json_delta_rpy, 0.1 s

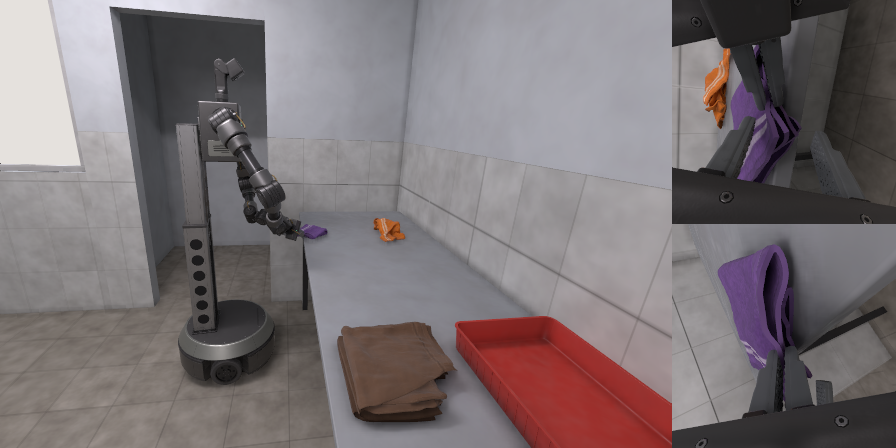R 444 -76 25, 59 66 -47, -31 -35 -88, 5. L 415 -38 16, 87 -26 -41, -39 12 -91, 56. Base. Camera 186 -1798 638, 25 92 -30, 97 -24 4

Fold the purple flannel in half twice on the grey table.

{"right": {"grip": 0.02}, "left": {"position": {"x": -7.9, "y": 4.7, "z": -0.3}, "rotation": {"roll": 0.0, "pitch": 0.0, "yaw": -1.1}}}
